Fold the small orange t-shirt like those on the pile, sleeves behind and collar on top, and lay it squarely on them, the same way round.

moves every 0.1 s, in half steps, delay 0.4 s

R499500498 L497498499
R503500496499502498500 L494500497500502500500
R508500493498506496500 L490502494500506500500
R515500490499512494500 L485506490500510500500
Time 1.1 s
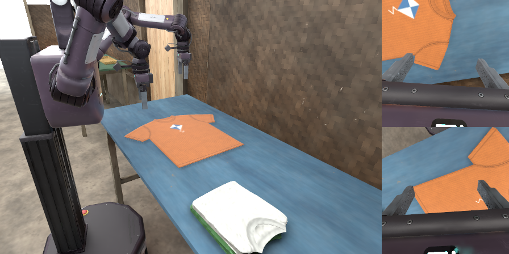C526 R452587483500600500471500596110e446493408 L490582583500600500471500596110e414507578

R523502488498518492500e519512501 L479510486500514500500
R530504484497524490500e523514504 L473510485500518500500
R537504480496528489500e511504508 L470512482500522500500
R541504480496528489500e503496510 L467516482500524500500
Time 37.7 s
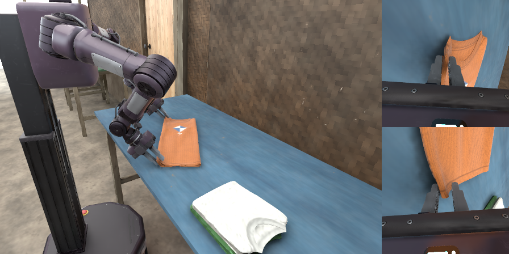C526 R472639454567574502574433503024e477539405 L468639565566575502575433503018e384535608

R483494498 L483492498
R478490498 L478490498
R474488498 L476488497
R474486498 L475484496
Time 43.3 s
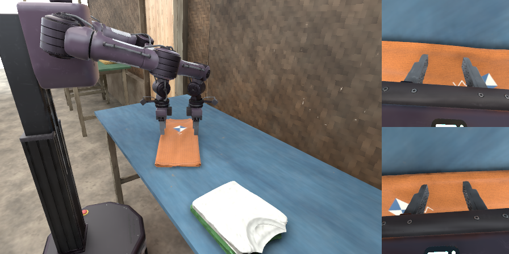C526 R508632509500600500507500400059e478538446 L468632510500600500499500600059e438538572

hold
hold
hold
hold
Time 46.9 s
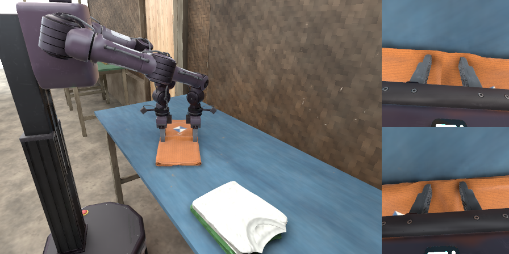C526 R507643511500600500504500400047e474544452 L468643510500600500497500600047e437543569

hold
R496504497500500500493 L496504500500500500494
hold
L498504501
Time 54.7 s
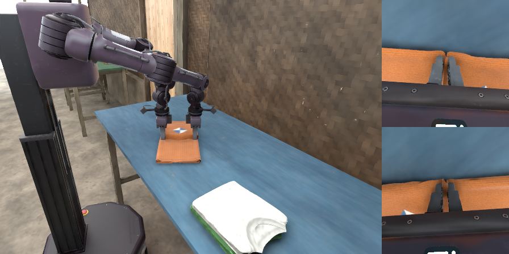C526 R507643511500600500504500400008e475544452 L468643509500600500497500600009e437543570

R496448497e499458503 L497450499e502458499
R496456497e497460506 L497458499e501460497
R497460499e496462509 L497462499e500462496
R497460499e496462509 L497460499e501462497
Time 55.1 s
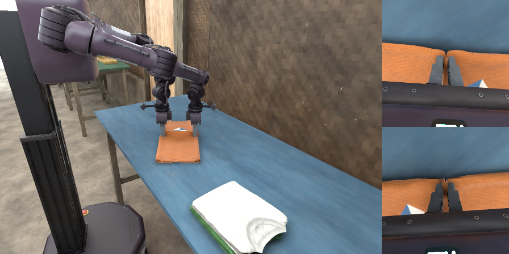C526 R507637511500600500504500400008e475539451 L468636510500600500497500600009e438538570

R496460497e498460508 L499458498e501462497
R498460496e498460508 L498460501e501462497
R499460498e496462509 L497462499e503462496
R497460499e496464509 L497462499e503462496
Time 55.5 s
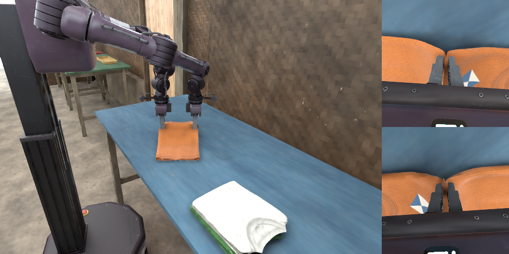C526 R507627511500600500504500400008e475530451 L468627510500600500497500600009e438528570

R496460497e497464506 L499460498e501462497
R496462497e496464509 L497462499e501464497
R496462497e496462509 L497462499e501464497
R496462497e496462509 L497464499e500464496
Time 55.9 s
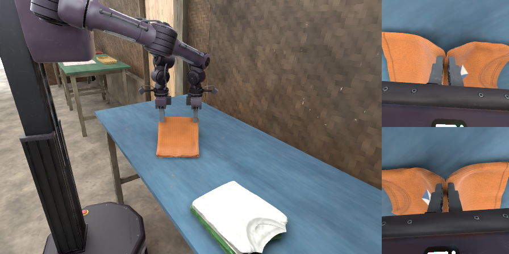C526 R507618511500600500504500400008e475521451 L468618510500600500497500600009e438520570

R499470498e493466513 L498472501e501466493
R497484499e493482515 L497484499
hold
hold
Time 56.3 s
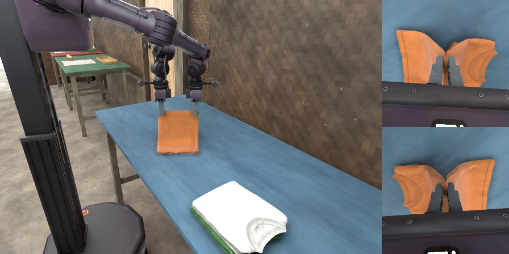C526 R507611511500600500504500400008e475512451 L468611510500600500497500600009e438511570

hold
hold
hold
hold
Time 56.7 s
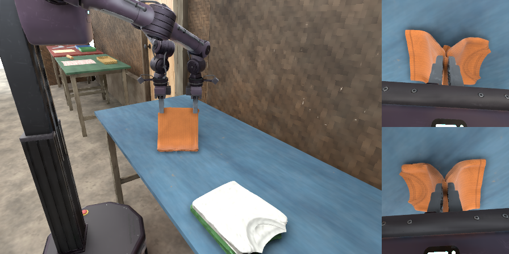C526 R507607511500600500504500400008e474508452 L468607510500600500497500600009e438506569

R496494497 L497496499
R496490497 L499492498
R496486497 L500486500
R496484497 L497482499
R496480497 L497480499
R497476499 L497476499
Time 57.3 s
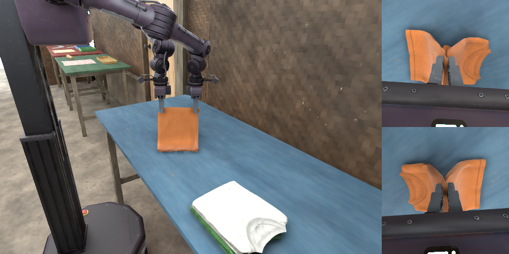C526 R507607511500600500504500400008e475508451 L468607510500600500497500600009e438506570

R497472499 L497472499
R496470497 L499470498
R496468497 L497470499
R496468497 L497470499
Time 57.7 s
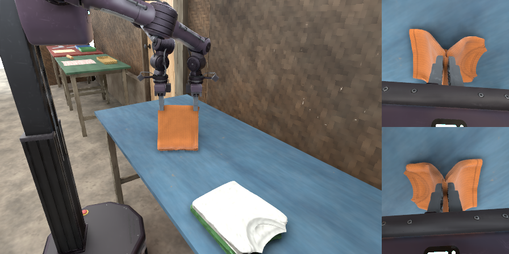C526 R507604511500600500504500400008e476506450 L468603510500600500497500600009e438505570

R499468498 L497468499
R498468496500502500500 L499468498e509470500
R495468496500504500500 L498468501501502502500e512458498
R496466493500504500500e506478499 L496468502501506502500e510466501
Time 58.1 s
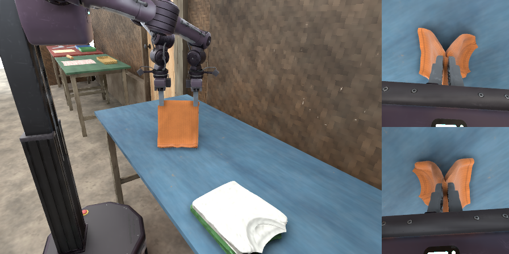C526 R507598511500600500504500400008e477504448 L468597510500600500497500600009e438502572

R498466492500506500500e508472498 L496468502500508500500e503476505
R498470492500508500500e508472498 L497470504500508500500e502472504
R495472491500510500500e505474497 L498472505500510500500e505470504
R497474490500512500500e504480495 L498474505500512500500e504470503
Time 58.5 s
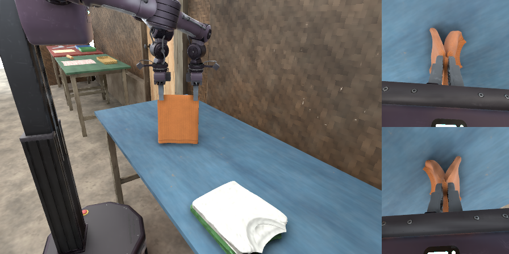C526 R507591511500600500502500400008e479501446 L468590510500600500497500600009e439496572

R497476486500514500500e505482493 L498476505500514500500e500474504
R496478484500516500500e505484493 L499478507500516500500
R495478482500518500500e505480488 L498480508500518500500
R494480481500520500500e505478488 L499480510500520500500e502472504
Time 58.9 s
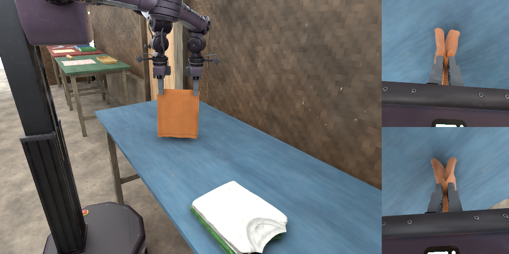C526 R507584509500600500496500400008e481494443 L468584511500600500504500600009e440490574

R494482481500522500500e504478486 L501480511500522500500e501460502
R494482481500524500500e503476489 L501482511500524500500e496470502
R491484480498524501500e503474489 L501486511500524500500e500482504
R492486481500522500500e504478491 L504488511502522499500
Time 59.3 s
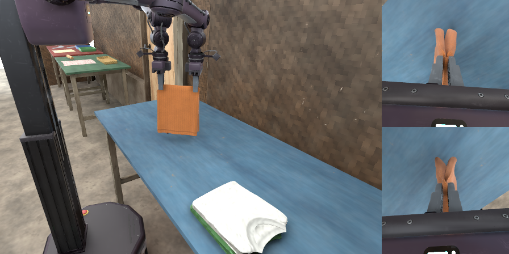C526 R507580506500600500484500401008e482490439 L468579513500600500516500599009e439485575

R490488482500522500500e503480489 L504488511502522499500
R489490481500522500500e500480488 L503488510500522500500
R489488481500522500500e500478488 L505488509500522500500
R490490482500524500500e500478488 L505490509500524500500
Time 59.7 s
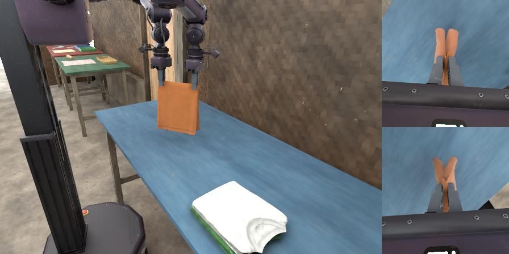C526 R506576502500600500467500406008e483484435 L469576515500600500533500594008e439478576

R488490482498524501500e500480488 L506492511500524500500
R486490483500524500500e500488491 L508490510500524500500
R486494483500524500500e500494484 L508492510500524500500
R486496483500524500500e500492487 L507494508500524500500
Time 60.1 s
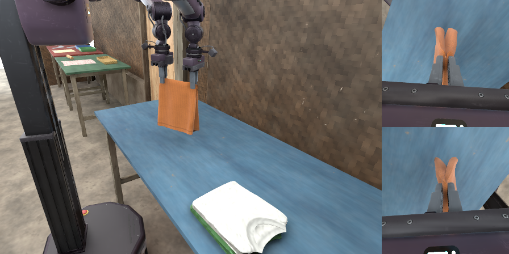C526 R504574498500600500451500413008e483479431 L470573518500600500549500587008e438476577

R486494483500524500500e499486489 L507496508500524500500
R487494484500524500500 L510496506500524500500
R485498485500524500500 L510498506500524500500
R483498486500524500500 L510496506499524498500
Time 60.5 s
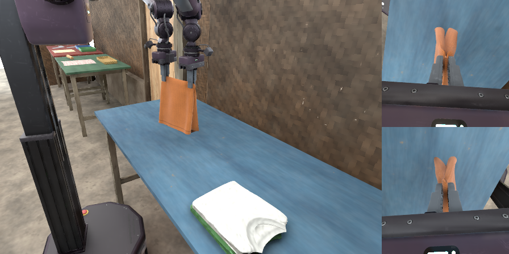C526 R502572494500600500435500424008e483476428 L472572520500600500565500576008e437473578

R483496486500524500500 L510496506501524497500
R483496486500524500500 L510498506502524499500
R483498486500524500500 L512498505500524500500
R483498489500522500500e499494498 L511498503500522500500
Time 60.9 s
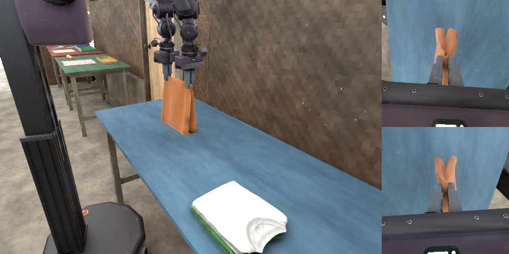C526 R499572491500600500422500437008e483474424 L475571521500600500578500563008e437472577

R484498491500520500500e499486498 L510498501500520500500
R486496492500518500500e499490498 L508496502500518500500
R486498492499516503500e499494498 L506498503500516500500
R488498495501514502500 L505498502500514500500
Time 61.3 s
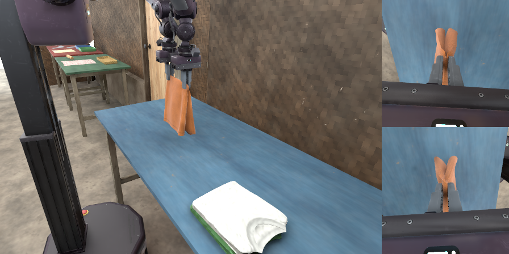C526 R497571488501600500413501451008e483476420 L477571523500600500587500549008e437471577

R492498498500510500500 L503498501500510500500
R494498497500506500500 L502498499500506500500
hold
hold
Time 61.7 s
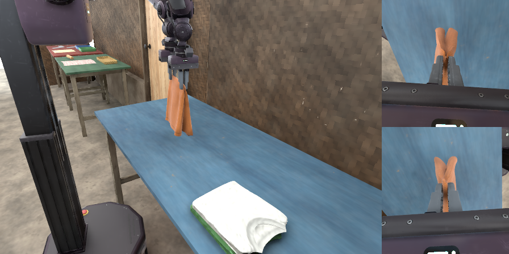C526 R493571486500600500406500466008e483473419 L480571523500600500594500534008e438470575

hold
hold
hold
R496498500 L496498500
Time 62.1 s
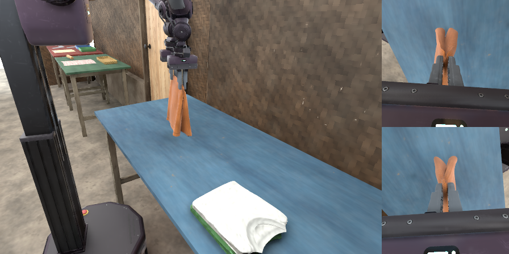C526 R493571486500600500404500471008e483473418 L481571523500600500596500529008e438469575

R494498501
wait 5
B502497494
B506491484
R501500497 B510485471
R504502491500502500500 B513479459
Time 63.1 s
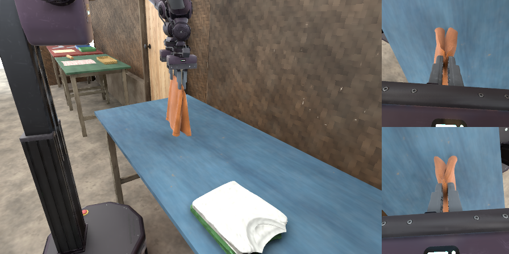C526 R492571486500600500404500471008e483473418 L481571523500600500596500530008e438469575

B516473449
L501500493502502499500 B519468441
B521464434
B522462428
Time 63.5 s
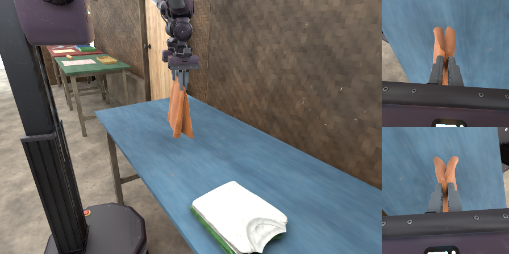C526 R495571479500600500403500475008e483473411 L485571517500600500597500525008e446469569

R496496500 B522461426
B523460425
B522461428
B521464431
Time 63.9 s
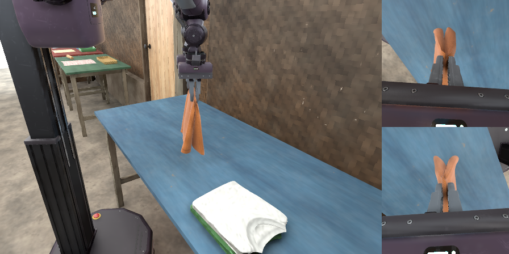C526 R506572445500600500400500494008e481473381 L503571484500600500600500507008e473469544

B519467437
B518471445
B515476455
B511482466
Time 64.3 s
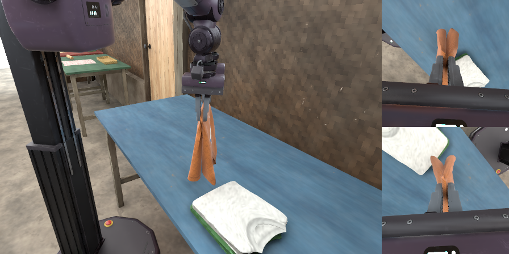C526 R509571402500600500401500516008e471473345 L516571440500600500599500484008e500469505

B507489478
B503495490
hold
hold
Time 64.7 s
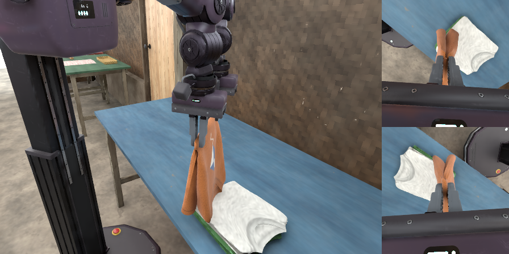C526 R506571371500600500405500532008e458473320 L518571408500600501595500468008e514469473

hold
hold
hold
L496498497
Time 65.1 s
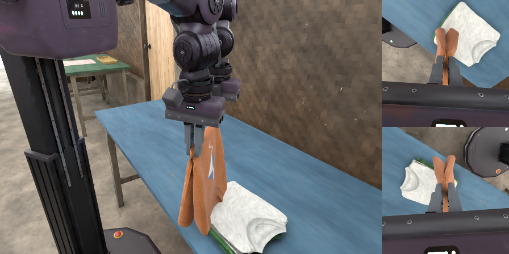C526 R503571361500600500407500537008e454473315 L518571398500600500593500463008e517469465

hold
hold
hold
hold
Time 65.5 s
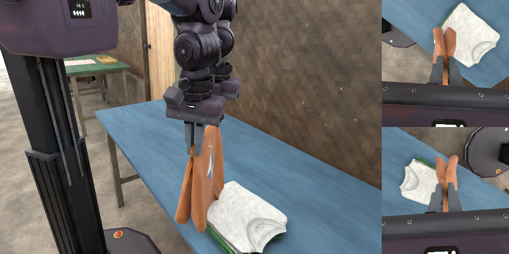C526 R503571361500600500407500537008e454473315 L518571398500600500593500463008e516469465

hold
hold
hold
hold
